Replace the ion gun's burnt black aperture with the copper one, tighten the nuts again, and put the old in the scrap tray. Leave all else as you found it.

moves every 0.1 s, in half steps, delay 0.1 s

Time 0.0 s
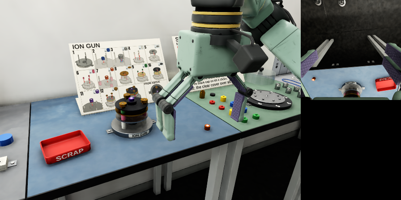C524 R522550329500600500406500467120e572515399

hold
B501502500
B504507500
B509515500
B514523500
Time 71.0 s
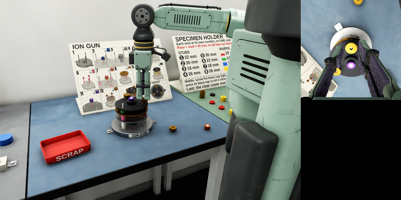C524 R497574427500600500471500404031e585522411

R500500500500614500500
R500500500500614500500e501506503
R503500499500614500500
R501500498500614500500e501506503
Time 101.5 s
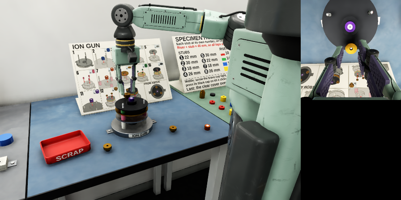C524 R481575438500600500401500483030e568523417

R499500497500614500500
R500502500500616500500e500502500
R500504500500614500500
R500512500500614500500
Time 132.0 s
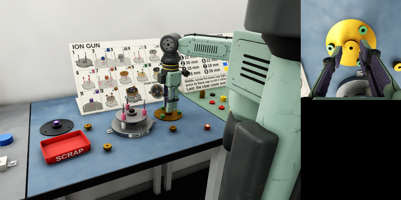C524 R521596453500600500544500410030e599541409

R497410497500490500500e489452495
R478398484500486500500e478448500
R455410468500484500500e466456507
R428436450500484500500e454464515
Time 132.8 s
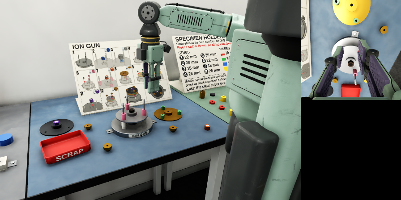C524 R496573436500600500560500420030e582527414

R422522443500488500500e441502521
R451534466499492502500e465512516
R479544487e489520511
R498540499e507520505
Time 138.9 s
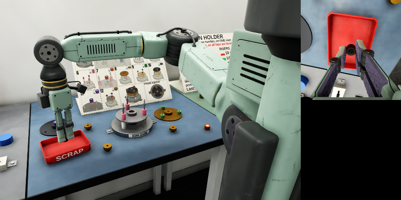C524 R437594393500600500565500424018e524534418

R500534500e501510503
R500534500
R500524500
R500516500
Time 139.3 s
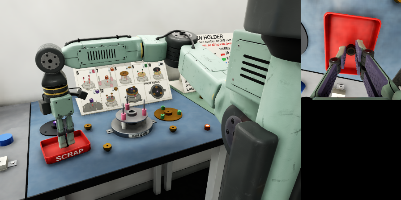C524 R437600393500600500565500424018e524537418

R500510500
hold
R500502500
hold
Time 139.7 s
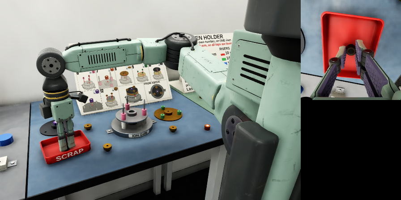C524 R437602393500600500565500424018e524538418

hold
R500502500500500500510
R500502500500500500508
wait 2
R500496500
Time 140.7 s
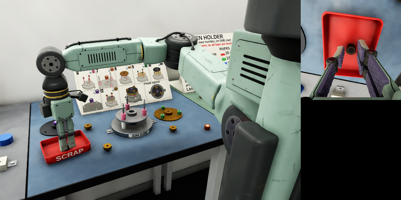C524 R437600393500600500565500424026e524537418

R501464498
R506444501e507468494
R516418504e515452491
R537404509
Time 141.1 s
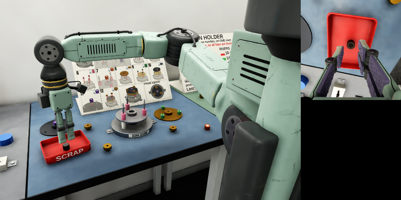C524 R438590393500600500565500424029e526530417

R565412517
R589436525e586472508
R607464530e605484510
R615486531e613500509
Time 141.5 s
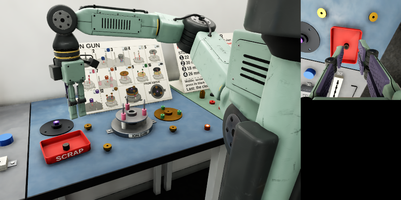C524 R452573397499600500565501424029e543524418

R617496532e618510504
R617500532e617512495
R620502534e620516488
R618502530e616524482
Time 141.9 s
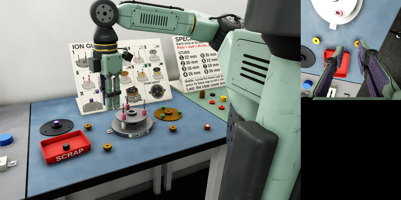C524 R477572403499600500565501424029e569527418

R617502532e613528474
R617502532e611526464
R617502532e615500444
R619502531e613496433
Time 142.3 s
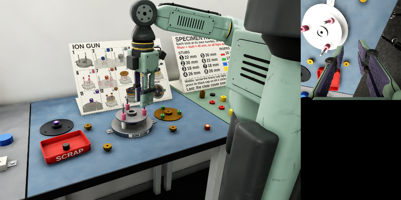C524 R502572410499600500565501424029e594531409

R618502530e604494424
R615502531e595496419
R617502532e587504417
R617510532e579498412
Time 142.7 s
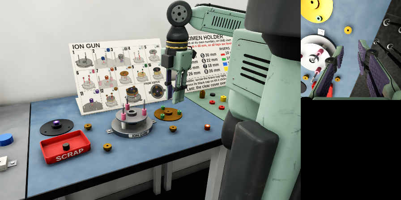C524 R527572417499600500565501424029e615531392

R611526530e567510418
R596552525e555536436
R576580519e543556455
R550592515e530554471
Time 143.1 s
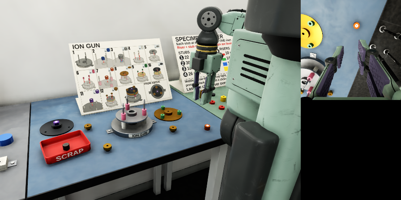C524 R549580423499600500565500424029e627537378

R525584508
R508562501
R500538500
R500522500
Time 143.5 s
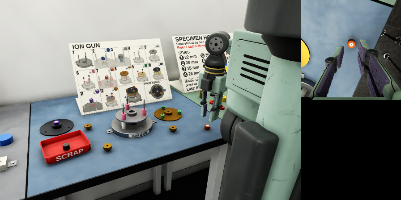C524 R554596424499600500565500424029e630545376

R498512499
R500506500
hold
hold
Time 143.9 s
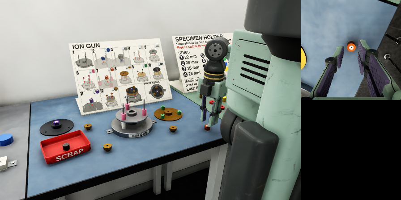C524 R554598424500600500565500424029e630546376

hold
R498512499
R498524499
R500524500
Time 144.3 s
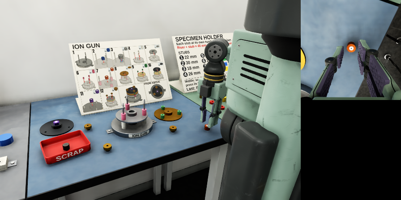C524 R554601424500600500565500424029e630548376

R500516500
Re501496498
hold
hold
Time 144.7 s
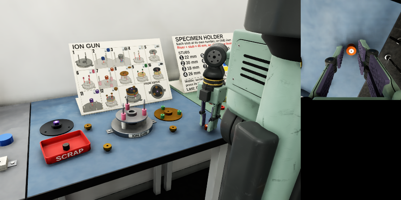C524 R553603424500600500565500424029e630548376

R500500500500500500481
hold
hold
hold
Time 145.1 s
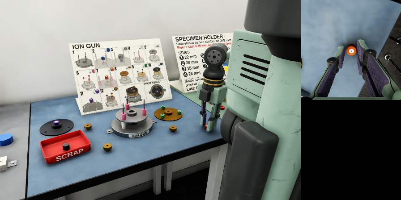C524 R553603424500600500565500424019e630548376

hold
hold
hold
hold
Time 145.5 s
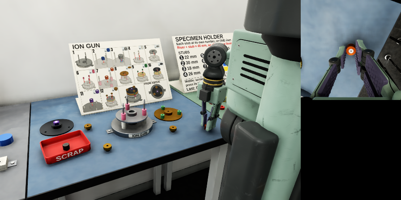C524 R553603424500600500565500424018e630548376

hold
hold
R502496501
R502490501
R500480500
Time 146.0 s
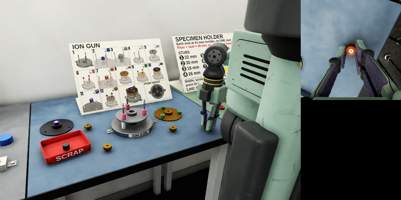C524 R554602424500600500565500424018e630548376

R500466500
R500440500
R498414499e494454499
R491400501e483442508
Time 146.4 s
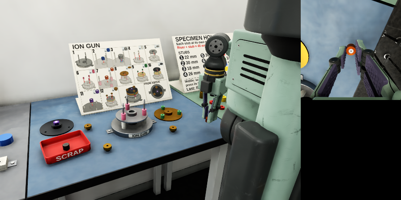C524 R554590424500600500565501424018e630542376

R478400501e478442517
R449416502e462446538
R422442504e445450557
R402470506e434458570
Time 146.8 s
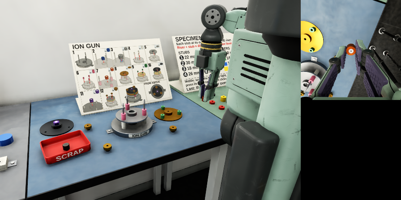C524 R544572424500600500565500424018e622530383

R390488508e428466574
R388498507e423472569
R391500506e418476565
R391500506e416480560
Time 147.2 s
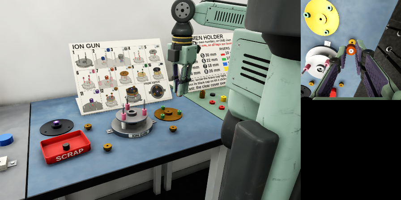C524 R521570426500600499565499424018e605523398

R391500506e411484556
R391502506e407486550
R391504506e404506553
R397512506e406526553
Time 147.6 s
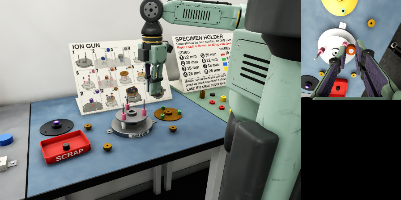C524 R497570427500600499565499424018e585521410

R411526506
R446548505
R481560503
R500554500
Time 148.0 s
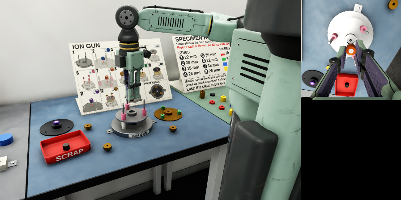C524 R485579428500600500565500424018e574527417

R502540501e506514502
R500524500
R502516501
R502510501
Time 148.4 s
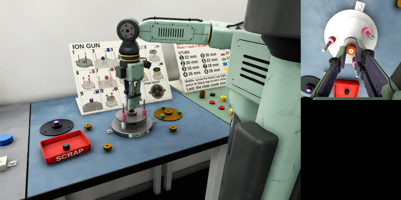C524 R485585428500600500565500424018e575530417

R500506500
R500502500
hold
hold
R500502500
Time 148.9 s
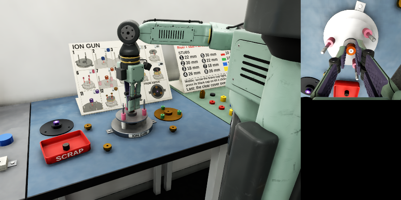C524 R485586428500600500565500424018e575530417

R500504500
R500506500
R500508500
R500510500
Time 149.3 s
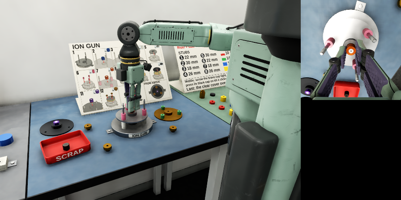C524 R485587428500600500565500424018e575531417

R500510500
R500508500
hold
hold
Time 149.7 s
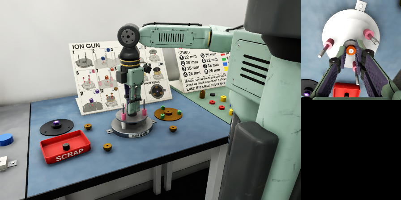C524 R485589428500600500565500424018e575532418

R500502500500500500510
R500502500500500500508
hold
hold
hold
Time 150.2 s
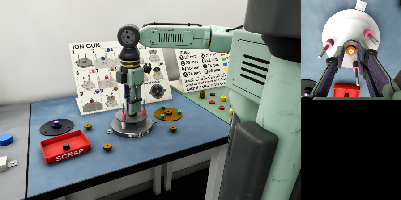C524 R485589428500600500565500424026e575532418

R500494500
R500488500
R500478500
R500468500
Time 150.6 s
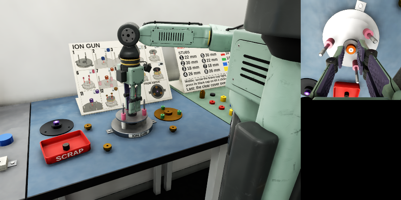C524 R485587428500600500565500424026e575531417

R500448500e497472492
R502434501500500500515e496464490
R507446505501502498500
R517464511500504500500
